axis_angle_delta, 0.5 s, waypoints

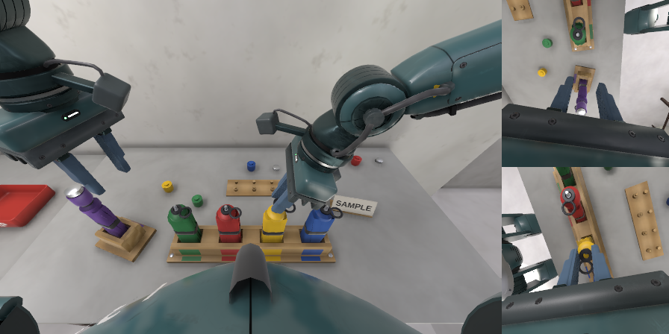R 307 -53 213, 3 34 -94, 99 -10 0, 21. L 300 220 291, 0 0 -100, -94 34 0, 38. Base. Head 0 45. Camera 111 0 498, 71 0 -71, 0 -100 0

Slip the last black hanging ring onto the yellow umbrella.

right position: 0.0 0.0 -1.3; gripper: 0.0
left position: 0.0 -0.1 0.0; rotation: -0.83 0.21 -0.51 0.8
base: -0.1 -0.1 0.0
head: -0.4 0.0
